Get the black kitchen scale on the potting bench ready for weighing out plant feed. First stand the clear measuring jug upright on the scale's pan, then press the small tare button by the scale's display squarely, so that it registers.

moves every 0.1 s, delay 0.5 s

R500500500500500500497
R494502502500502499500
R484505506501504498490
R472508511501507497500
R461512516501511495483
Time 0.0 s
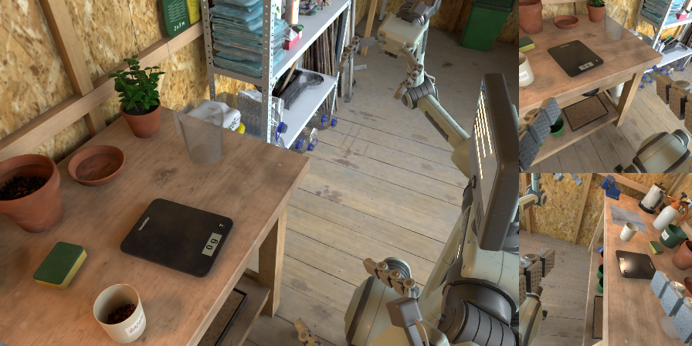C545 R553604422444539427418485555116e614656495 L523624316458542581578472555116e539680244

R455514519502513495500
R453515520502513495493
R451516520502514494500
R451516520502514494490
R452515520502514494500
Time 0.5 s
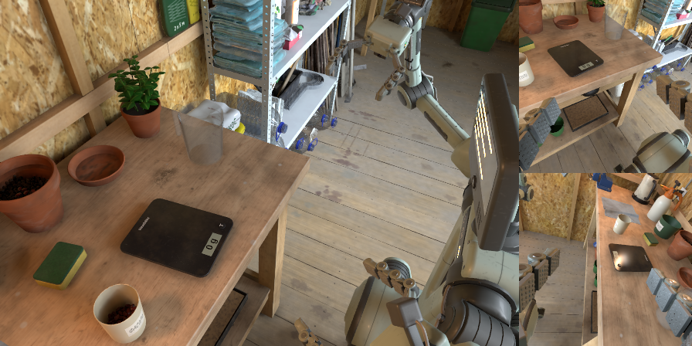C545 R544607426439542432422488562102e613655494 L523624316458542581578472555116e539680244

R451515520503514495489
R452516519503515495500
R455516518502516494491
R460515515502516494500
R465515512502514495500
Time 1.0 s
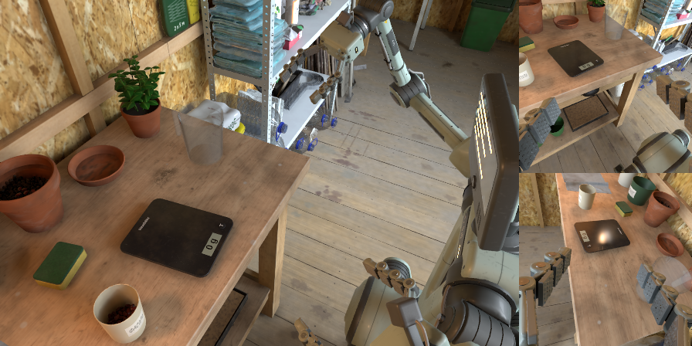C545 R517615437430552450439493579083e606652491 L523624316458542581578472555116e539680244

R467518509502511496500
R465522508502508497500
R468524504501506498500
R476522501501506498500
R486515499501505499500
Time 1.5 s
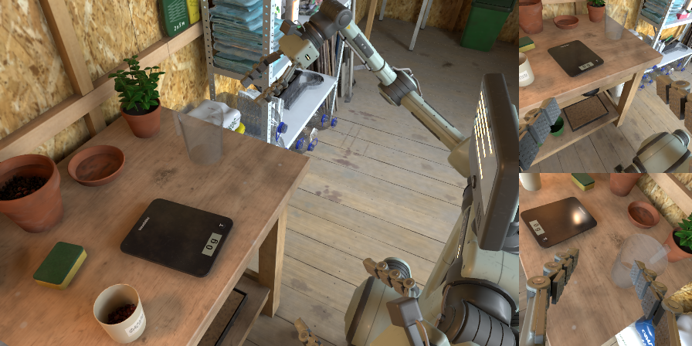C545 R493624446427562472462496592069e595647486 L523624316458542581578472555116e539680244

R495506499
hold
hold
R499501499500500500487
R495509498
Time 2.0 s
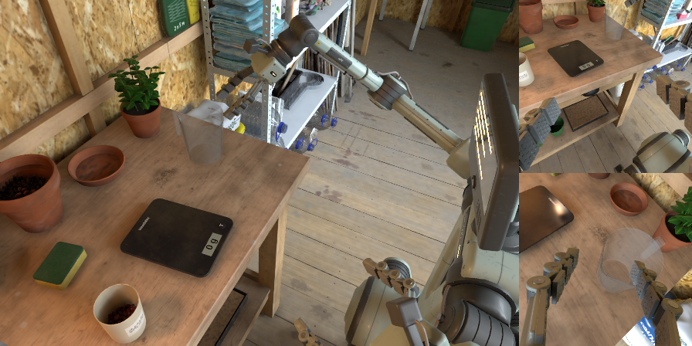C545 R477635449428567484474495596069e586646480 L523624316458542581578472555116e539680244

R489517496500500500472
R483523495
R480525494500500500467
R480521495
R482517496
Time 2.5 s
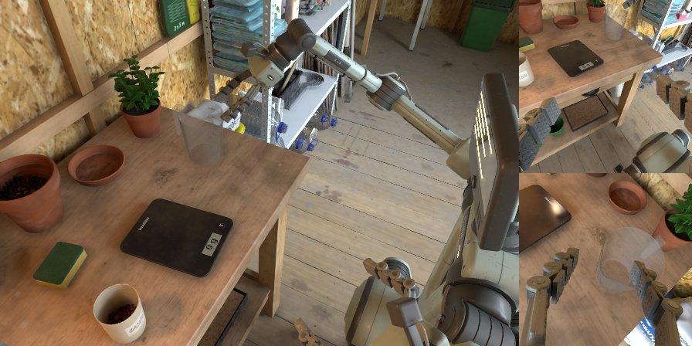C545 R476637449427567485475495597069e586647479 L523624316458542581578472555116e539680244

R486513497
R489510497
R494505499
hold
hold
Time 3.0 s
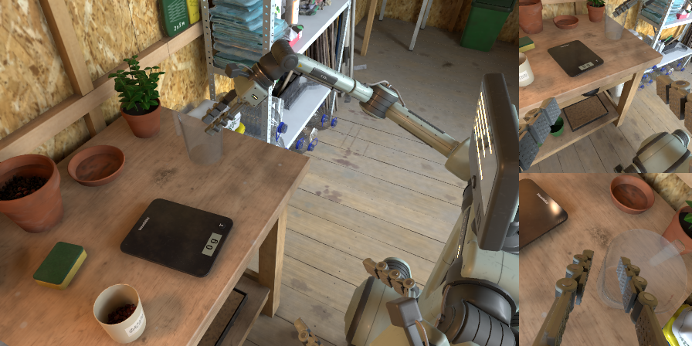C545 R467648446427567485475495597034e581652477 L523624316458542581578472555116e539680244

R501500500500500500466
hold
R500500500
hold
hold
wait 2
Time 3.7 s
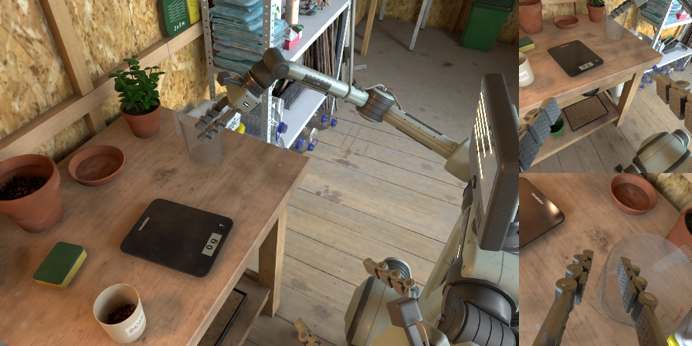C545 R463652445427567485475495597034e578653474 L523624316458542581578472555116e539680244

hold
R500498500
R500490499
R500481498
R500476495
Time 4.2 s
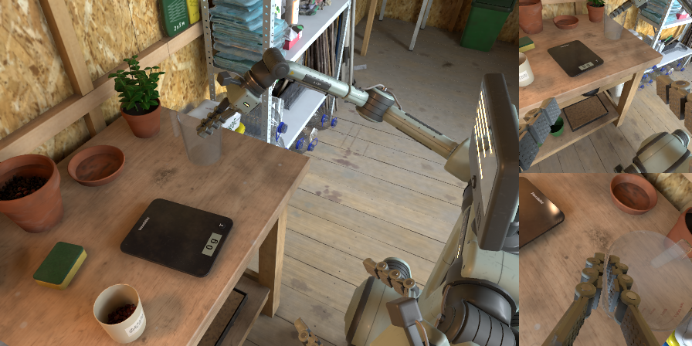C545 R463652445427567485475495597005e578653474 L523624316458542581578472555116e539680244

R499477493
R499486494
hold
R500500501500500501500
hold
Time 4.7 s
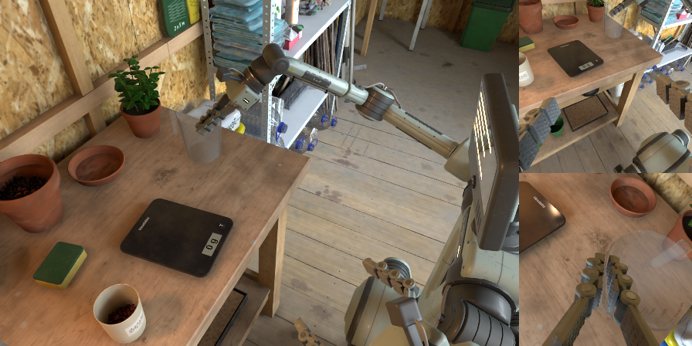C545 R463648445428567484475496597005e577651473 L523624316458542581578472555116e539680244

R500499498
R498498489
R496497478501499500500
R494496466
R493495457500499500500
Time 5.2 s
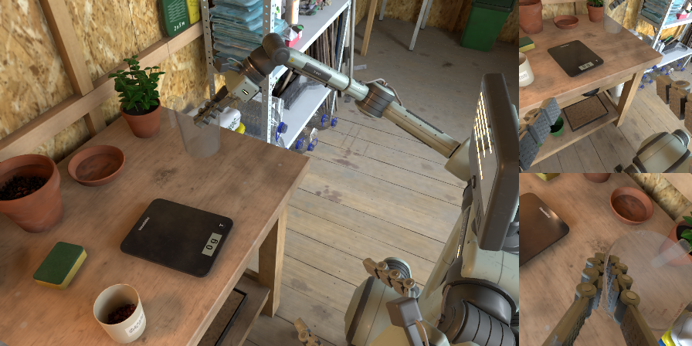C545 R462642443427567484475495597005e576647471 L523624316458542581578472555116e539680244

R492496451
R492497450500498500500
R492497450
R492498450500498500500
R492499450500498500500
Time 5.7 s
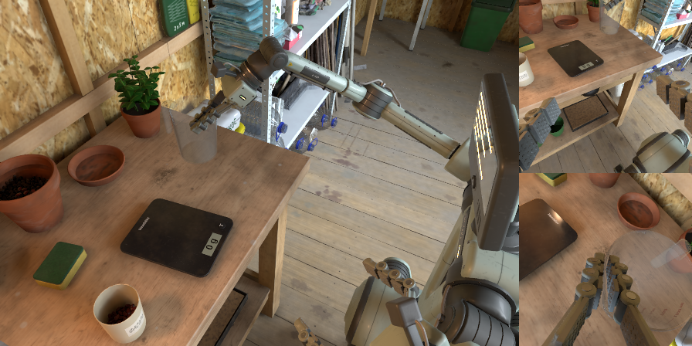C545 R460641434427567484474495596005e573645467 L523624316458542581578472555116e539680244

R492500450
R492500451500498501500
R492501452
R494503459499499500500
R495505467500499500500
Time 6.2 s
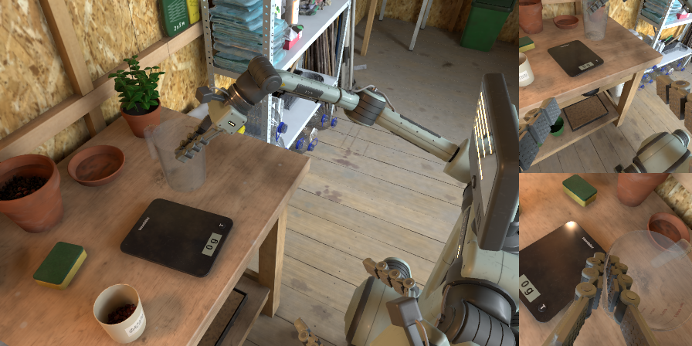C545 R455640406429568482471496596005e564641453 L523624316458542581578472555116e539680244

R496511480
R498517489
R500516496
R500511499
R500505500
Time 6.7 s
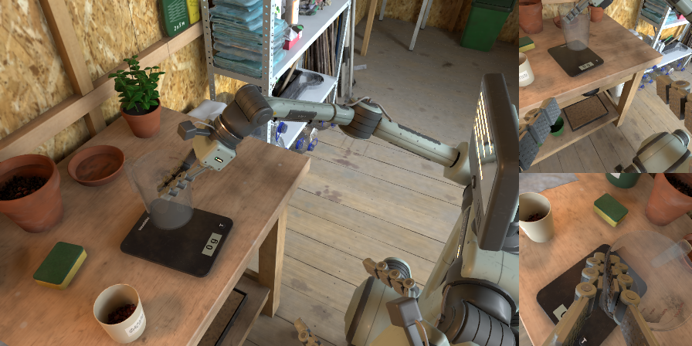C545 R451641380429568479469496595005e557637435 L523624316458542581578472555116e539680244

hold
R500502501
hold
R500502501499500499526
hold
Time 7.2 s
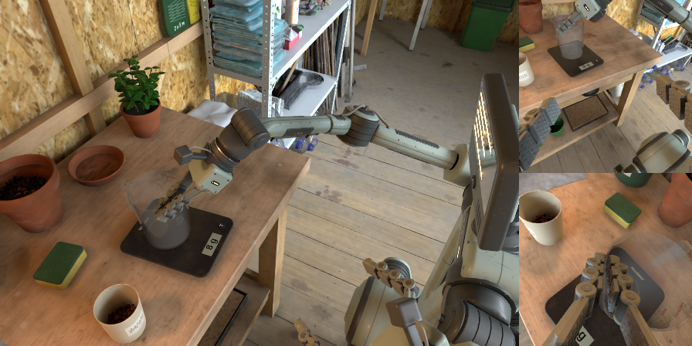C545 R450647374429567479468496595005e556641433 L523624316458542581578472555116e539680244

hold
hold
hold
hold
hold
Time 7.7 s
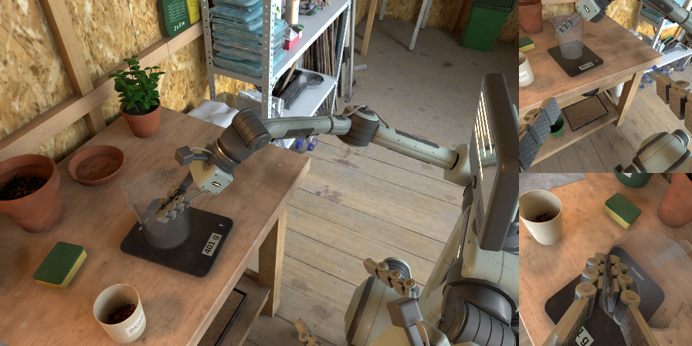C545 R450648374429567479468496595005e556641434 L523624316458542581578472555116e539680244

hold
R500499500
R504493501
R510485503
R518476506
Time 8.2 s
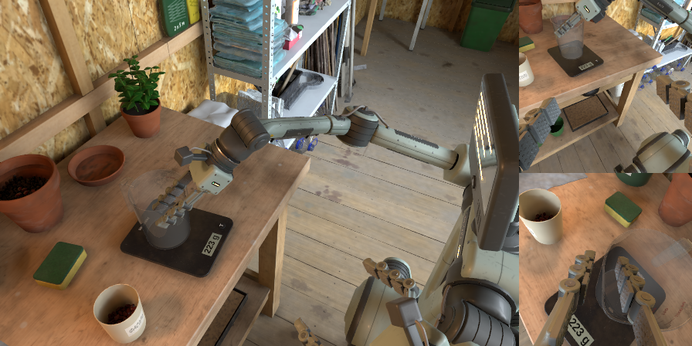C545 R450648374429567478468497595032e556641434 L523624316458542581578472555116e539680244

R525472506500499499487
R535482506502498496500
R544498506503496492475e508498520
R548510507504494489500
R546518509504493488469
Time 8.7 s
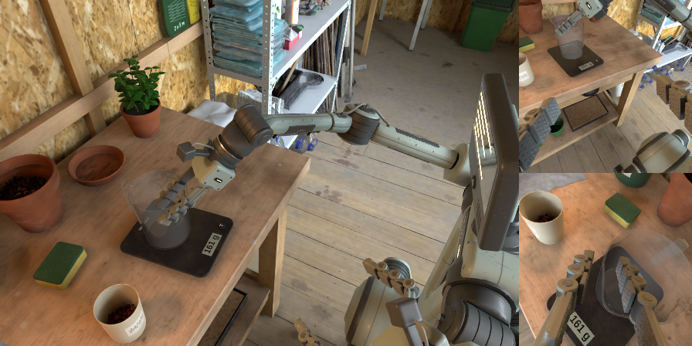C545 R452645374429567479468497595032e556639435 L523624316458542581578472555116e539680244

R535525513504494488500
R521532516504494489500
R508536518503494490500
R500536519503495491500
R495535519503496492500
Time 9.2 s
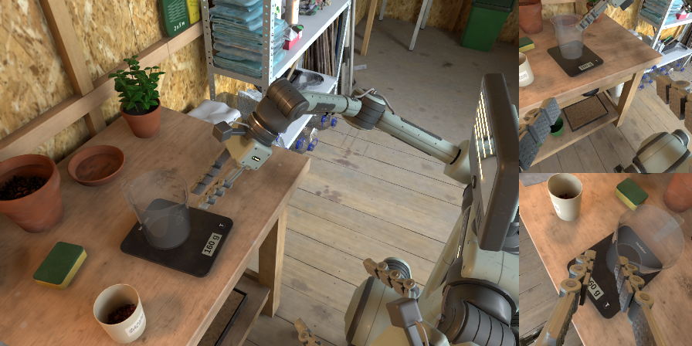C545 R472639378437575478462496593022e561636445 L523624316458541581578472555116e539680244

R494534518503497493500
R494529516502497495500
R496522513502498496500
R498512507501499497500
hold
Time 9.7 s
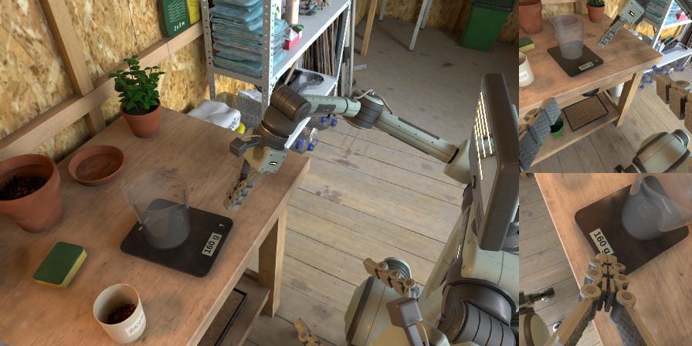C545 R482656386455586477452498588000e563644453 L523624316458542581578472555116e539680244

hold
hold
R494502495
R488505490
R488508490
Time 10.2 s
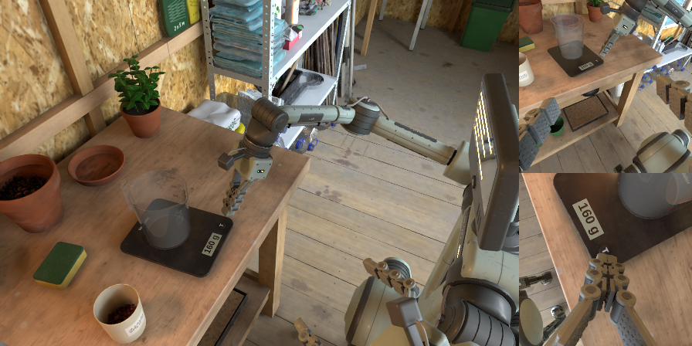C545 R480669394464591478448500585000e563649455 L523624316458542581578472555116e539680244

R491511493
R495512497
R498511499
R500509500
R501508500
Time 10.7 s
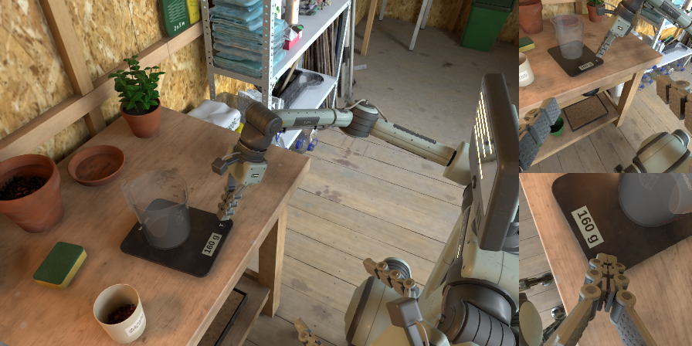C545 R477671391464591478448500585000e561649452 L523624316458542581578472555116e539680244

hold
R500504500
hold
hold
R500495500
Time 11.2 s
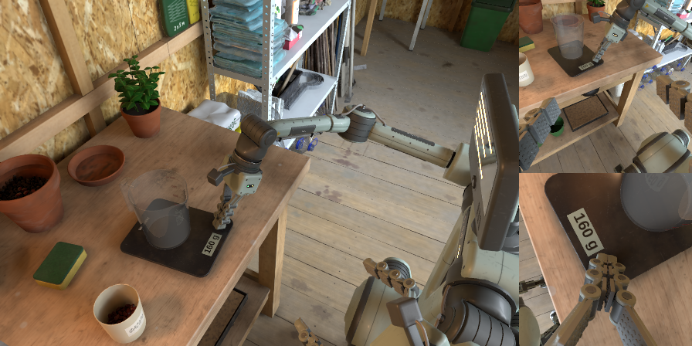C545 R475676390464591478448500585000e560652451 L523624316458542581578472555116e539680244

R501486501500500500510
R505478502499500502510
R512475503498501504540
R521474506496503508540
R529474508494504511540e521507535
R534473510493505513540
R534473510493505513540
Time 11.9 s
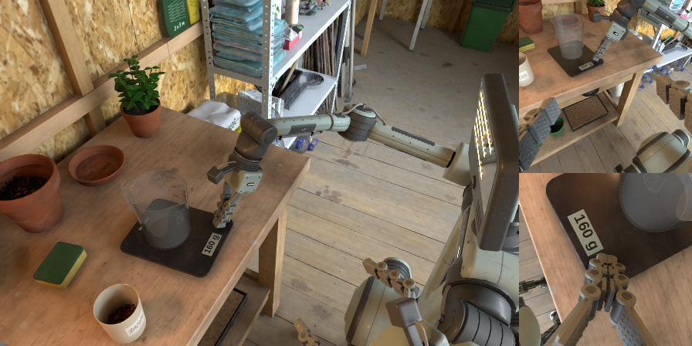C545 R475674390464591478448500585000e560651451 L523624316458542581578472555116e539680244

R532475509493504511540
R528478508494503510540
R521483506495502507540
R514488504496502505540
R507494502498501502540
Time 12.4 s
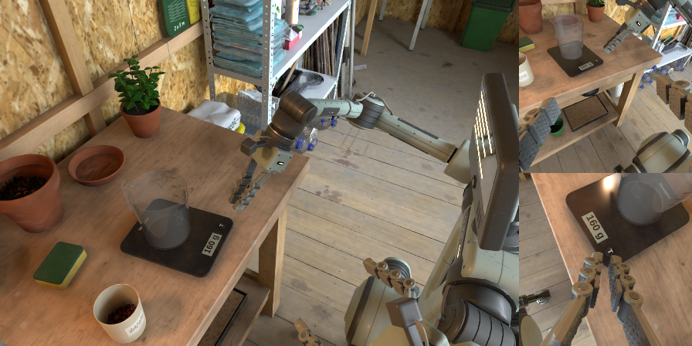C545 R488659394447581473453499588013e570651465 L523624316458542581578472555116e539680244

R502499500500500500540
R500500500500500500540
R500500500500500500535
hold
hold
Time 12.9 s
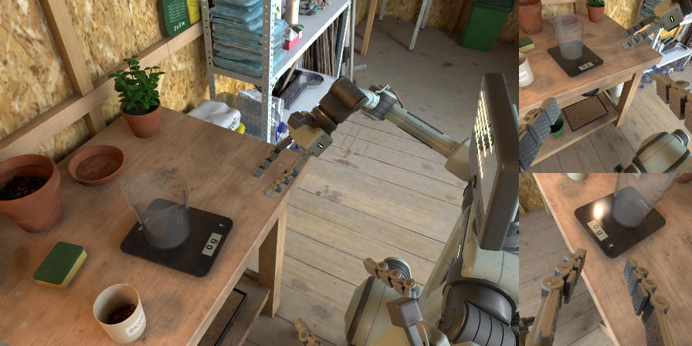C545 R501648397432567470459500591056e581653477 L523624316458541581578472555116e539680244

hold
hold
hold
hold
hold
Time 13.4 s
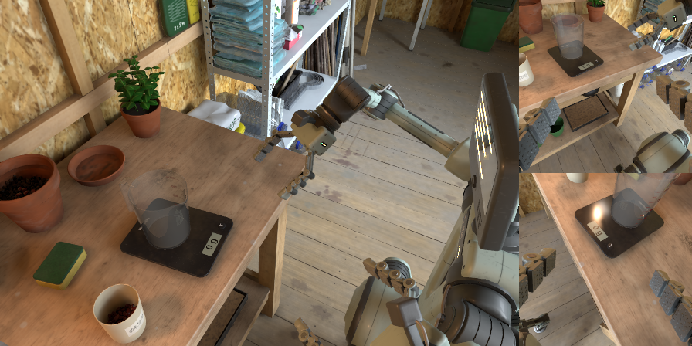C545 R502648398432567470459500591116e581653477 L523624316458542581578472555116e539680244

hold
hold
hold
hold
hold
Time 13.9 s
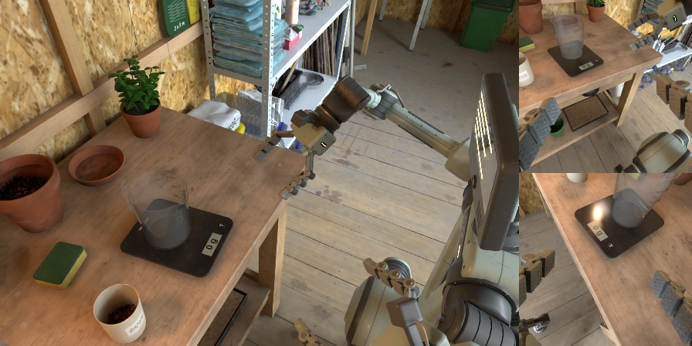C545 R502648397432567470459500591116e581653477 L523624316458542581578472555116e539680244

hold
hold
hold
hold
hold
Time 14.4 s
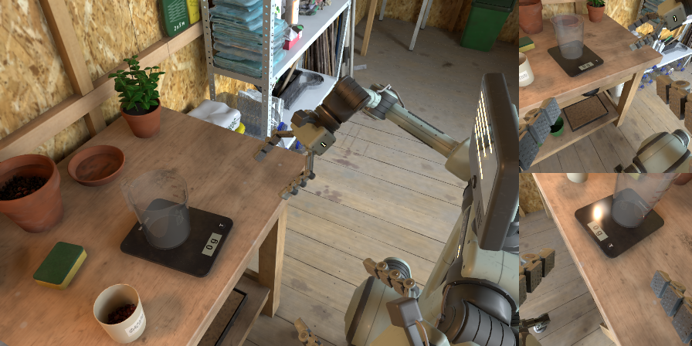C545 R502648397432567470459500591116e581653477 L523624316458542581578472555116e539680244

done
